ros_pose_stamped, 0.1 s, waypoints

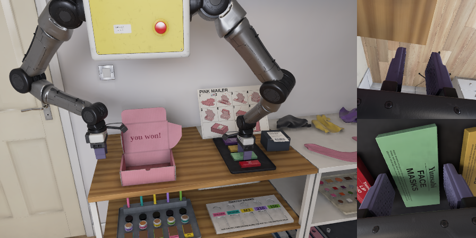R 257 -439 25, 0 -1 -100, 99 10 0, 70. L 39 207 177, 0 0 -100, -99 -10 0, 30. Base. Camera -875 -98 677, 93 -1 -37, -2 -100 -3
right_pose: {position: {x: 0.2572, y: -0.4390, z: 0.0247}, orientation: {x: 0.670, y: 0.742, z: -0.003, w: 0.003}}
right_gripper: {position: 0.0698}
left_pose: {position: {x: 0.0394, y: 0.2071, z: 0.1770}, orientation: {x: -0.743, y: 0.669, z: -0.002, w: 0.001}}
left_gripper: {position: 0.0303}
base: {forward: 0.0000, left: 0.0000, turn_left: 0.000}

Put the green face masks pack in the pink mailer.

right_pose: {position: {x: 0.2572, y: -0.4390, z: 0.0187}, orientation: {x: 0.673, y: 0.739, z: 0.000, w: 0.000}}
left_pose: {position: {x: 0.0400, y: 0.2073, z: 0.1763}, orientation: {x: -0.743, y: 0.669, z: -0.006, w: -0.004}}
base: {forward: 0.0000, left: -0.0002, turn_left: 0.000}
